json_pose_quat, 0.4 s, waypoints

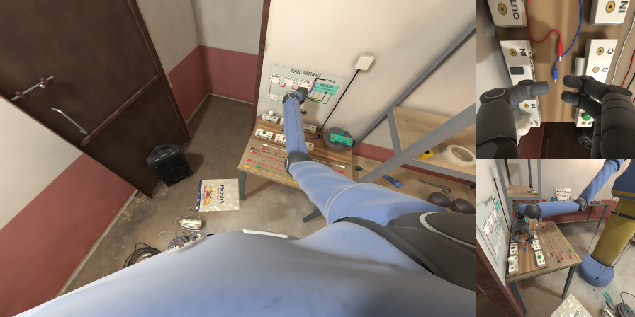R 939 -437 875, 4 7 -100, -87 49 0, 20, tips 0 -22 159, 15 21 160, -15 21 160. Base. Camera 129 -12 1735, 53 -4 -85, -8 -100 0
{"arm": {"position": [0.939, -0.437, 0.875], "rotation": [0.036, -0.506, 0.862, 0.019], "gripper": 0.020, "thumb": [0.000, -0.022, 0.159], "index": [0.015, 0.021, 0.160], "middle": [-0.015, 0.021, 0.160]}, "base": [0.000, 0.000, 0.000]}

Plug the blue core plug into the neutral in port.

{"arm": {"position": [0.938, -0.437, 0.838], "rotation": [0.026, -0.516, 0.856, 0.022], "thumb": [0.000, -0.022, 0.158]}}
